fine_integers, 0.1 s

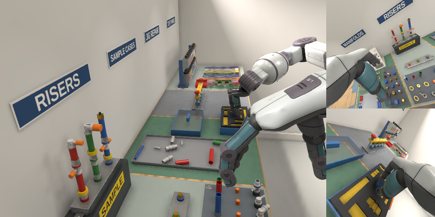R 453 -553 85, -4 -7 -100, 20 -98 6, 8, tips 21 40 153, 23 80 154, 9 56 78. L 584 418 445, 0 0 -100, -100 0 0, 119, tips 22 14 152, 30 -130 154, 6 -130 154. Base. Camera 723 761 714, 9 -91 -41, -100 -7 -6
45337,-55264,8491,30644,3021,-658,758,2118,3970,15285,2320,7959,15440,898,5576,7811,58423,41819,44496,22224,-22203,61,11900,2150,1371,15189,2990,-12968,15357,580,-13019,15447,0,0,0

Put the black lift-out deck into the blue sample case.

45338,-55264,7891,30646,3025,-650,0,2352,6127,14603,2618,5882,14774,898,5579,7803,58394,41829,44474,22222,-22200,64,11900,2150,1371,15189,2990,-12967,15357,580,-13019,15447,11,23,-1
